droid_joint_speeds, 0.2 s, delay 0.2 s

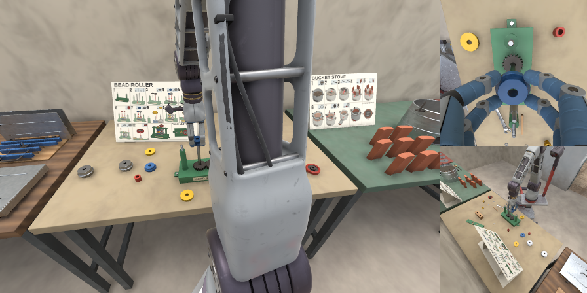R joints 37 11 119 0 50 10, 647 -264 170, 0 0 -100, 68 -74 0, 28, tips 19 -23 146, 18 21 146, -18 22 146, -18 -23 146. Torso joints 344. Head -56 37. Camera 283 118 530, 45 -66 -60, -82 -57 0

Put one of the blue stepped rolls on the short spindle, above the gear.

[-0.01, 0.19, 0.15, 0.00, -0.35, 0.01, 0.89, 0.000, 0.000, 0.000, 0.000, 0.000, 0.000, 0.000, 0.000, 0.000, 0.000, 0.000, 0.000, 0.000, 0.00, 0.00]
